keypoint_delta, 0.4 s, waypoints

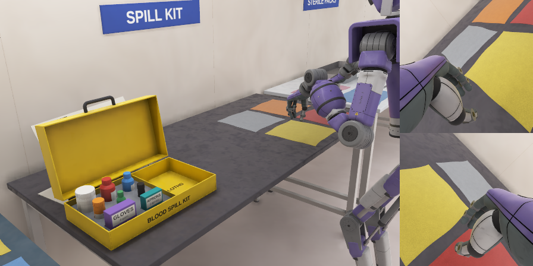R 619 518 1801, -1 100 0, -92 -1 38, 34, tips 15 23 125, 24 71 125, 6 72 125, -10 40 66. L 405 518 1564, -1 100 1, 47 1 -88, 33, tips 15 -23 124, 24 -72 125, 6 -71 125, -10 -40 66. Base. Camera 649, -1 35 94, 100 4 0

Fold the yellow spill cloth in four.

R494583438492501485505500522t500500500i500499500m500499500r500500499 L568583514514500509480499494t500501500i500500501m501499500r500500501 B500500500
